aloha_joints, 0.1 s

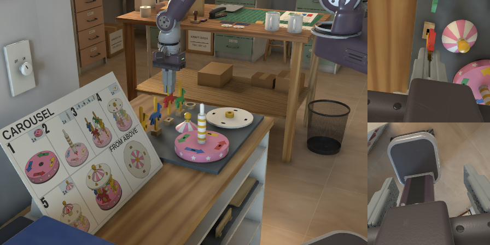R joints -6 15 30 127 0 8 6, 311 -160 988, 0 0 -100, 0 -100 0, 94. L joints 41 59 17 68 -1 36 -95, 432 513 898, 1 1 -100, -81 -58 -1, 5. Torso joints 809. Base. Camera -825 1118 1422, 80 -42 -42, -47 -88 -1
[0.714, 1.028, 0.293, 1.184, -0.011, 0.620, -1.657, 0.06, -0.110, 0.265, 0.516, 2.217, -0.001, 0.145, 0.111, 1.00, 0.809, 0.000, 0.000, 0.000]

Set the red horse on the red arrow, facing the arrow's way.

[0.718, 0.826, 0.345, 1.367, -0.011, 0.593, -1.661, 0.00, -0.110, 0.263, 0.516, 2.218, 0.000, 0.144, 0.110, 1.00, 0.809, 0.000, 0.000, 0.000]
